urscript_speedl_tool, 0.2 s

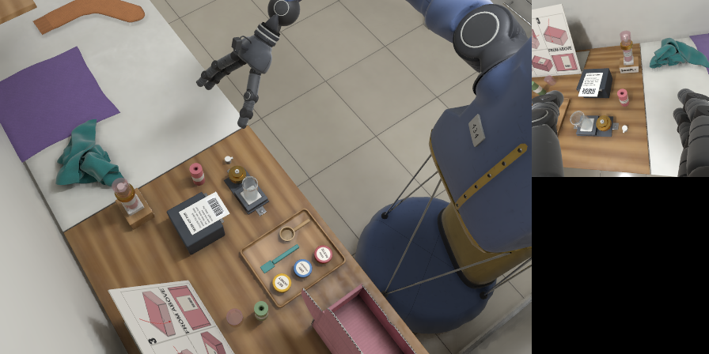R -112 1039 722, -57 60 -56, -57 21 80, 152, tips 0 -92 177, 15 90 178, -15 90 178. Base. Camera 1301, -1 90 44, 100 1 0

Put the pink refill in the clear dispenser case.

speedl(in_tool([0.007, -0.017, 0.103, -0.22, -0.11, 0.04]), a=5)
rq_move(16)
set_thumb([0.000, 0.049, 0.000])
set_index([0.000, -0.049, 0.000])
set_middle([0.000, -0.049, 0.000])
set_base([0.001, 0.001, 0.01])
